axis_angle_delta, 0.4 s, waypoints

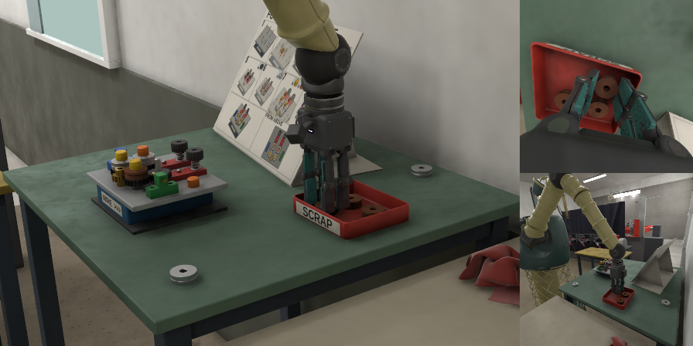R 761 -375 893, 0 0 -100, 35 94 0, 36. Base. Camera -262 -1078 1379, 73 60 -34, 62 -78 -5

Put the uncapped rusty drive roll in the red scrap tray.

position: 0.0 0.0 0.0; rotation: 0.15 -0.63 0.77 0.5; gripper: 4.8
base: 0.0 0.0 0.0
